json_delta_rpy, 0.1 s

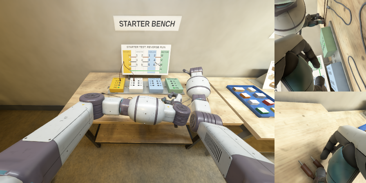R 926 -561 5, 5 3 -100, 54 -84 0, 11, tips 24 36 133, 26 81 135, 9 54 92. L 661 -218 121, 79 44 -42, -51 86 -5, 11, tips 24 -36 133, 26 -81 135, 8 -54 93. Base. Head 0 43. Camera 181 0 622, 73 0 -68, 0 -100 0

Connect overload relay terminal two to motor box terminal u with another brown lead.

{"right": {"position": {"x": 0.1, "y": -0.1, "z": -2.6}, "grip": 0.10}, "left": {"grip": 0.10}}
